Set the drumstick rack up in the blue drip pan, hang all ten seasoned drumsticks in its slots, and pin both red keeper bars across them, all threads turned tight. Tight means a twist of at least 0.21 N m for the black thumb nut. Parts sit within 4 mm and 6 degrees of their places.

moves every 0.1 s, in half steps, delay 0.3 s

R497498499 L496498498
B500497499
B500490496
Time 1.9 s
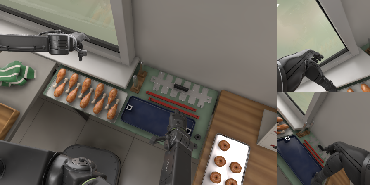C570 R525710295500600500520500598081t513490603i518589604m503590605r489590602l476588586e500617220 L433699377500600500481500402081t513510603i518411604m503410605r489410602l476412586e354640339

B500480492
R504502495 B500470488
B500461484
B499453481
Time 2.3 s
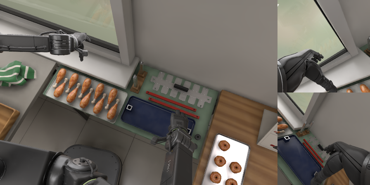C570 R527709294500600500520500598081t513490603i518589604m503590605r489590602l476588586e501617219 L435698376500600500480500402081t513510603i518411604m503410605r489410602l476412586e356640339

B499446479
L501498497 B499442477
B499440476
B499440475
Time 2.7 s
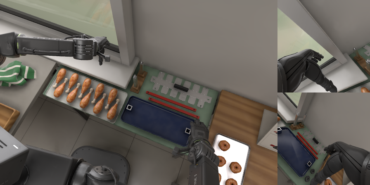C570 R544710285500600500524500597081t513490603i518589604m503590605r489590602l476588586e515617211 L456699371500600500476500403081t513510603i518411604m503410605r489410602l476412586e376640337

B499441476
B499443477
B499448479
B499455482
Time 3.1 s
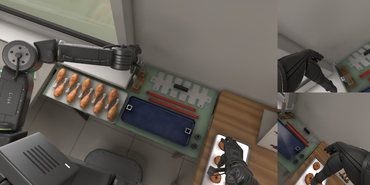C570 R574710267500600500532500595081t513490603i518589604m503590605r489590602l476588586e537617197 L493699360500600500468500405081t513510603i518411604m503410605r489410602l476412586e406640333

B500463485
B500472489
B500483493
B500493497
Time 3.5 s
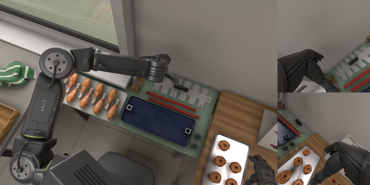C570 R596710251499600500537500593081t513490603i518589604m503590605r489590602l476588586e555617184 L521698349499600500463500407081t513510603i518411604m503410605r489410602l476412586e433640327

hold
hold
hold
hold
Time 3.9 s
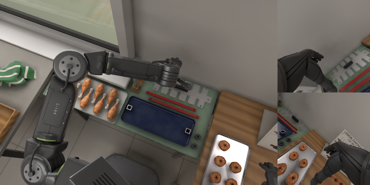C570 R602710247500600500539500592081t513490603i518589604m503590605r489590602l476588586e562617179 L528698345499600500461500408081t513510603i518411604m503410605r489410602l476412586e443640324

hold
R499498499
hold
hold
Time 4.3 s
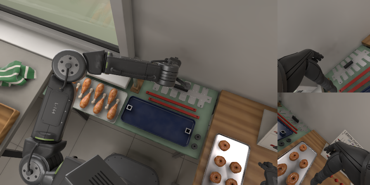C570 R602710247500600500539500592081t513490603i518589604m503590605r489590602l476588586e562617178 L528698346500600500461500408081t513510603i518411604m503410605r489410602l476412586e443640324

hold
hold
hold
R497502500 L497504500
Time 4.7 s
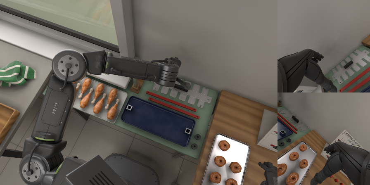C570 R602710247500600500539500592081t513490603i518589604m503590605r489590602l476588586e562617179 L528698346500600500461500408081t513510603i518411604m503410605r489410602l476412586e443640324

R496516498e501518501 L496516498e503520500
R496534498e501536501 L496536498e503538500
R499552499e504552502 L496552498e503554500
R499558499e506556503 L499558499e503558500
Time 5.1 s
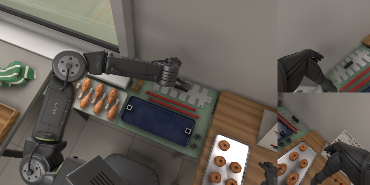C570 R602710247500600500539500592081t513490603i518589604m503590605r489590602l476588586e562617179 L528699346500600500461500408081t513510603i518411604m503410605r489410602l476412586e443640324

R499554499e504556502 L499554499e503556500
R497540500e497548500 L499542499e501548499
hold
R496506498 L496506498
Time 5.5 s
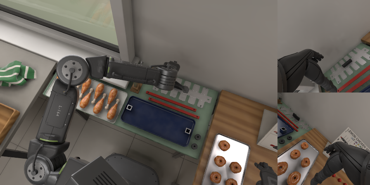C570 R602719247500600500539500592081t513490603i518589604m503590605r489590602l476588586e563624179 L528707346500600500461500408081t513510603i518411604m503410605r489410602l476412586e443648324

hold
hold
hold
hold
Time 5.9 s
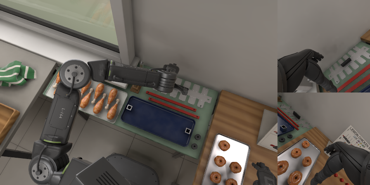C570 R602722247500600500539500592081t513490603i518589604m503590605r489590602l476588586e562630179 L528711346500600500461500408081t513510603i518411604m503410605r489410602l476412586e443653324

E512498
E538495
E568490
E587488
E583488
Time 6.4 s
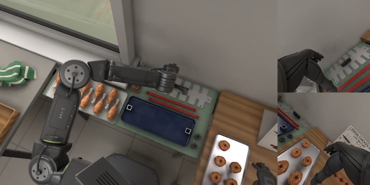C570 R602722247500600500539500592081t513490603i518589604m503590605r489590602l476588586e562630179 L528711346500600500461500408081t513510603i518411604m503410605r489410602l476412586e443653324

E558492
hold
hold
hold
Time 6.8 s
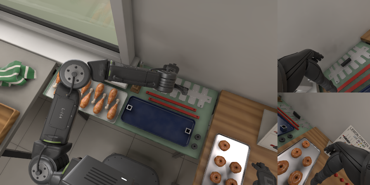C570 R602722247500600500539500592081t513490603i518589604m503590605r489590602l476588586e562630179 L528711346500600500461500408081t513510603i518411604m503410605r489410602l476412586e443653324

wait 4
Li499500500m500504500r500501500
Li498500500m500524497r500515501l500505502
Li496500500m501545480r500540492l503528506
Li496500500m501544466r502552467l506550491
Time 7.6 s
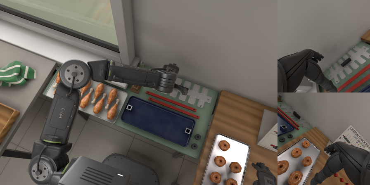C570 R602722247500600500539500592081t513490603i518589604m503590605r489590602l476588586e562630178 L528711346500600500461500408081t513510603i518411604m503410605r489410602l476412586e443653324

Lm501526463r502538454l506547467
Lm501509477l502526462
Lr501501484l501504474
Lm500501497l501499492
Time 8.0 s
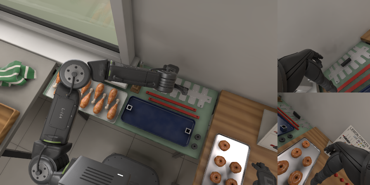C570 R602722247500600500539500592081t513490603i518589604m503590605r489590602l476588586e562630178 L528711346500600500461500408065t513510603i514411604m504454586r490452592l480442590e443653324

hold
Ri499500500m500496500r500499500 Lm500500499r500500499l500500498
Ri498500500m500476497r500485501l500495502 Ll500500498
Ri496500500m501455480r500459492l503472506
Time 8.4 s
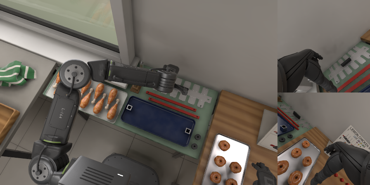C570 R602722247500600500539500592081t513490603i518589604m503590605r489590602l476588586e562630178 L528711346500600500461500408060t513511603i513412604m505463563r492466556l482468552e443653324

Ri496500500m502456466r502448467l506450491
Rm501474463r502463457l506453467
Rm501491476r502486464l502474462
Rl501496474
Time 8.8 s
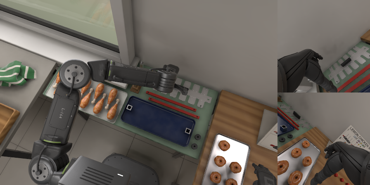C570 R602723247500600500539500592074t513490603i516589604m504563600r489571602l477578590e562630178 L528711346500600500461500408060t513511603i513412604m505463563r492466555l482468550e443653324

Rr500500495l501501492
Rr500500498
R498498501502500499500l500500498
R496498508509502501500l500500498
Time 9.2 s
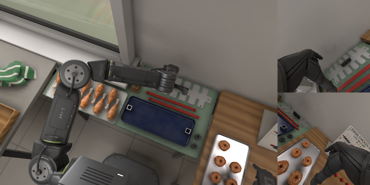C570 R602722247500600500539500592060t513489603i513588604m505537563r492534557l482532552e562630178 L528711346500600500461500408060t513511603i513412604m505463563r492466555l482468550e443653324

R496498520518506504500
R496496533530510507500
R498494545541514507500
R499490558549518508500
R497488571557522512500
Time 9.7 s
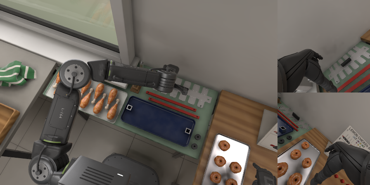C570 R601722248499600504540497592060t513489603i513588604m505537563r492534555l482532551e563632177 L528711346500600500461500408060t513511603i513412604m505463563r492466555l482468550e443653324

R494484582560526515500e542610462
R491482592559528518500e548624473
R486484602554528522500e554634492
R476486610546526524500e560634515
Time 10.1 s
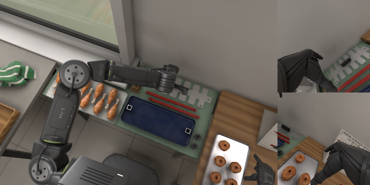C570 R602721258495595530549476584060t513489603i513588604m505537563r492534555l482532550e567643170 L528711345500600500461500408060t513511603i513412604m505463563r492466555l482468550e443653324

R461486619534520526500e565630541
R440484626522512526500e568614563
R419482627507504525500e569594591
R397480620494494519500e564564611
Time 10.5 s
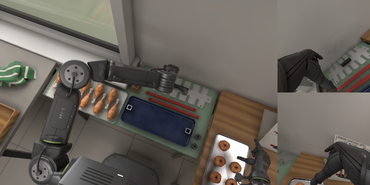C570 R600718275492580559565459564060t513489603i513588604m505537563r492534555l482532550e575663167 L528711345500600500461500408060t513511603i513412604m505463563r492466555l482468550e443654324

R382478606480484511500e557534622
R373476586469476502500e550512627
R371476561459470493500e538480624 Le502496499
R377476536454466484500e525456616
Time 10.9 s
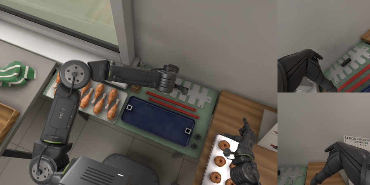C570 R591716294485573567573463557060t513489603i513588604m505537563r492534555l482532550e586680180 L528711346500600500461500408060t513511603i513412604m505463563r492466555l482468550e443654324

R389478510451464474500e514428603
R406476492448466467500e505414594
R430478475452470466500e495418572
R449480469455476467500e488420559
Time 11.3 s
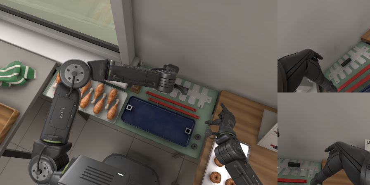C570 R571713308476583551566476571060t513489603i513588604m505537563r492534555l482532550e593680200 L528712346500600500461500408060t513511603i513412604m505463563r492466555l482468550e443653324

R465482465460480469500e487428542
R478484467468486473500e484438533
R486486473476490481500e486454522
R492490482485494488500e491470511
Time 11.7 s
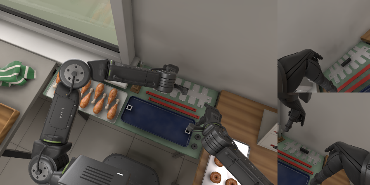C570 R555710305487598518546490588060t513489603i513588604m505537563r492534555l482532550e593667213 L528711346500600500461500408060t513511603i513412604m505463563r492466555l482468550e443653324

R494494489492496494500
hold
hold
hold
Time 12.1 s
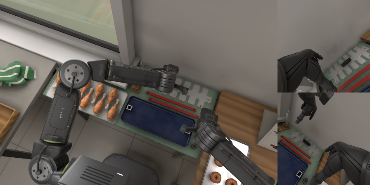C570 R553708300499600501539499592060t513489603i513588604m505537562r492534555l482532550e591658217 L528711346500600500461500408060t513511603i513412604m505463563r492466555l482468550e443653324

hold
hold
R496498499
hold
hold
R496498499
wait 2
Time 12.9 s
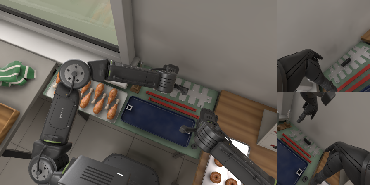C570 R553708299500600500538500592060t513489603i513588604m505537563r492534555l482532550e591657218 L528711346500600500461500408060t513511603i513412604m505463563r492466555l482468550e443653324

hold
R470502519t500505501i500494501 L464504500500506500500t500495501i500506501
R442504541t500511501i500489501 L430508501500514500500t500489501i500511501
R414508563t500512501i500488500 L393512503500522500500t500488501i500512500
R398508577t500513500e446448633 L373514505499526498500t500487500i500508499
R393512581t500512500i500492499e435456637 L366516504500528500500t500488500i500508499
R393512581502500499500t500512500i500489500e425466633 L365516502498528501500t500488500i500510500
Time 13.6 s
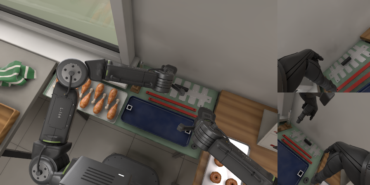C570 R550709302499600500538500592051t513495604i513581606m505537563r492534555l482532550e589655223 L524712345499600500459500409052t513505604i513419606m505463563r492466555l482468550e439653325

R393512581t500504500i500495500e419480629 L365514500498528501500t500495500i500505500
R393512581t501517498i501483498m500500498r500500498l500501498e414490620 L365514500498528501500t500497500i500505500
R393512581t500501500i500497500m501500500r500501500l500501500e409498611 L365516502500528500500t500498500
R393512581t500502500i500499500m500500501r500500501e406506602 L365516502501528502500t500501500i499500500
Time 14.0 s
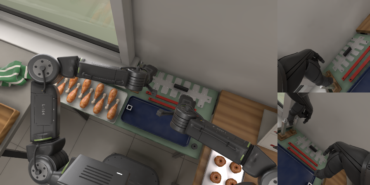C570 R535710313500600499538501592032t513508605i513570605m505537563r492534555l482532550e579647245 L506714347500600501447501415033t513492605i513430605m505463563r492466555l482468550e415654328

R393510583i499504501m500500501r500500501l500500501e403512594 L365516502501528502500t500492499i500509499m500500499r500500499l500499499
R395512582e399520587 L365516502499528503500t500498500i500501500m500500499r499500500
R397512582e396526580 L367516501498528501500t500492499i501507499
R399516583e397532571 L369516500498528501500t500502500i500496500m500500501r500500501
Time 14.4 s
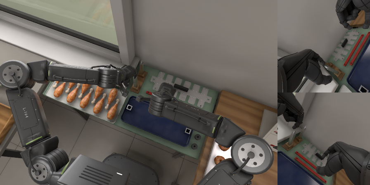C570 R517713327501600499539501592017t513518604i513559605m506537562r492534555l482533550e564645264 L484717347501600500434501425025t513487605i513436605m505463563r492466555l482468550e390659323

R412528587e401550568 L382514500500526500500l500500501
R425542591e414576563 L398512499500522500500
R451554586e438600555 L434508499501516502500
R477558574e461604541
